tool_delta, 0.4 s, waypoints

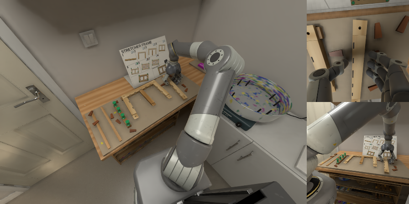R 146 647 732, 4 100 2, 88 -4 47, 54, tips 0 -40 175, 30 38 178, 0 38 178, -30 38 178. Camera 691, 0 78 63, 100 0 0

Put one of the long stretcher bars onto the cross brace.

R500500502500501500496t500503500i500496500m500497500r500496500
